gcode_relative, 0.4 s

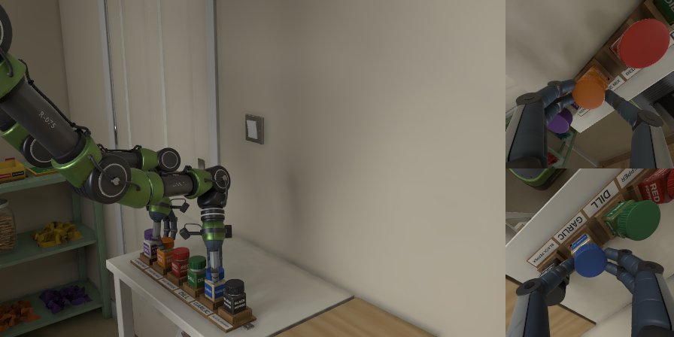R 614 -131 951, 11 13 -99, 55 82 17, 39, tips 0 -28 144, 12 29 146, -12 28 146. L 614 126 951, 14 9 -99, -79 -59 -17, 39, tips 0 28 144, 12 -28 146, -12 -28 146. Base. Camera -120 -1217 1596, 60 75 -27, 78 -62 -1

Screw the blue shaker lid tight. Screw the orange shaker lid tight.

T1 G91 G1 X-0.6 Y1.8 Z-1.0 A-0.2 B-0.1 C-48.6 S24.4
T2 G91 G1 X0.1 Y1.4 Z-0.5 A0.0 B0.1 C-48.6 S24.2
